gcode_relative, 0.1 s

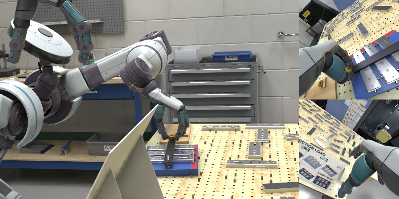R 561 -810 443, 0 0 -100, 100 0 0, 119, tips 21 -14 152, 30 130 154, 6 130 155. L 634 -26 70, 0 2 -100, -99 -14 0, 21, tips 22 -36 153, 34 -77 155, 9 -79 155. Camera 944 -1651 521, -22 96 -19, 97 22 -6

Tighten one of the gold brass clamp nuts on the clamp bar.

T1 G91 G1 X-0.7 Y-0.4 Z0.0
T2 G91 G1 X-0.8 Y-0.2 Z0.0 A-0.1 B-0.1 C-10.3 S4.4
T2 M100 (thumb) 0.3 -3.2 -1.6
T2 M100 (index) -0.1 1.7 -0.6
T2 M100 (middle) 0.0 1.5 -0.8
